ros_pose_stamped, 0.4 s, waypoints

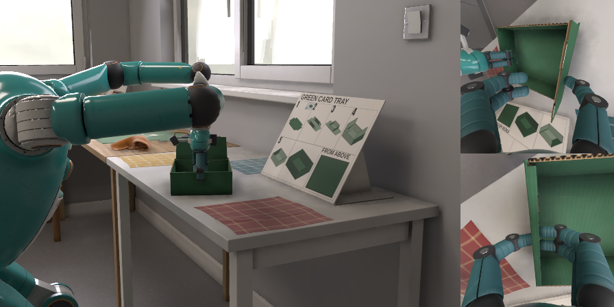R 515 -24 38, -1 -1 -100, 32 95 -1, 4, tips 0 -12 129, 12 9 129, -12 9 129. L 578 159 135, -17 -52 -83, 28 78 -55, 56, tips 0 53 146, 12 -21 129, -12 -19 129. Base. Camera 65 -1405 365, 36 92 -17, 93 -36 -1
right_pose: {position: {x: 0.5148, y: -0.0239, z: 0.0380}, orientation: {x: -0.160, y: -0.987, z: 0.006, w: 0.005}}
right_gripper: {position: 0.0043}
right_thumb: {thumb_x: 0.0000, thumb_y: -0.0124, thumb_z: 0.1285}
right_index: {index_x: 0.0115, index_y: 0.0091, index_z: 0.1294}
right_middle: {middle_x: -0.0115, middle_y: 0.0090, middle_z: 0.1294}
left_pose: {position: {x: 0.5778, y: 0.1585, z: 0.1352}, orientation: {x: -0.163, y: -0.943, z: 0.286, w: 0.043}}
left_gripper: {position: 0.0563}
left_thumb: {thumb_x: 0.0000, thumb_y: 0.0531, thumb_z: 0.1461}
left_index: {index_x: 0.0115, index_y: -0.0213, index_z: 0.1294}
left_middle: {middle_x: -0.0115, middle_y: -0.0193, middle_z: 0.1294}
base: {forward: 0.0000, left: 0.0000, turn_left: 0.000}

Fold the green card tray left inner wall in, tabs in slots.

right_pose: {position: {x: 0.5150, y: -0.0233, z: 0.0362}, orientation: {x: -0.157, y: -0.987, z: 0.010, w: 0.009}}
right_gripper: {position: 0.0000}
right_thumb: {thumb_x: 0.0000, thumb_y: 0.0016, thumb_z: 0.1205}
right_index: {index_x: 0.0115, index_y: -0.0030, index_z: 0.1227}
right_middle: {middle_x: -0.0115, middle_y: -0.0027, middle_z: 0.1227}
left_pose: {position: {x: 0.5899, y: 0.1980, z: 0.1441}, orientation: {x: -0.161, y: -0.931, z: 0.324, w: 0.050}}
left_gripper: {position: 0.0546}
left_thumb: {thumb_x: 0.0000, thumb_y: 0.0503, thumb_z: 0.1462}
left_index: {index_x: 0.0115, index_y: -0.0208, index_z: 0.1295}
left_middle: {middle_x: -0.0115, middle_y: -0.0187, middle_z: 0.1295}
base: {forward: -0.0002, left: 0.0000, turn_left: 0.000}
